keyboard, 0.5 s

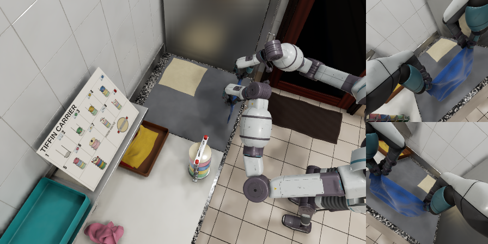R 325 1294 1071, -6 100 2, -97 -6 23, 0, tips 20 46 154, 26 62 154, 7 59 153. L 258 1299 902, -6 100 3, 80 7 -59, 0, tips 22 -44 154, 30 -62 155, 6 -56 152. Base. Camera 1519, 0 86 51, 100 0 0

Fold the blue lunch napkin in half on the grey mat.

R> d8 r11 s4 e1 L> d7 r11 s4 e1
